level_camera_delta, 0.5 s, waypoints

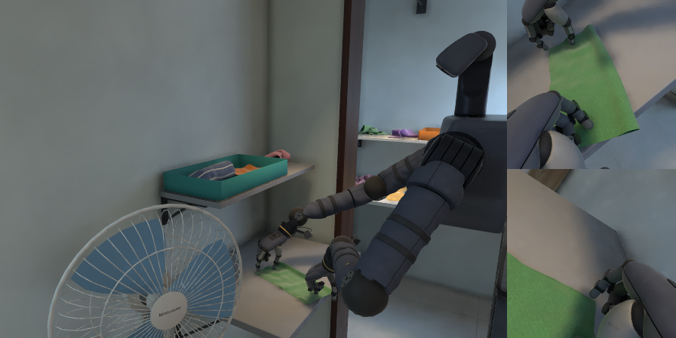R 46 637 1259, -19 98 0, -87 -17 -46, 33, tips 15 14 125, 15 81 126, 6 43 75, -10 40 66, -22 39 59. L 228 641 1082, 19 98 6, 72 -10 -69, 34, tips 15 -13 124, 15 -81 125, 7 -44 74, -10 -40 66, -22 -39 60. Base. Camera 1419, 0 21 98, 100 0 0

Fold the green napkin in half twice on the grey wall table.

R495503479500500500499t501500500m500499499r500500500l501500500 L524502508500500500499t500500500i500501500m500500499r500500500l500500500 B500500500
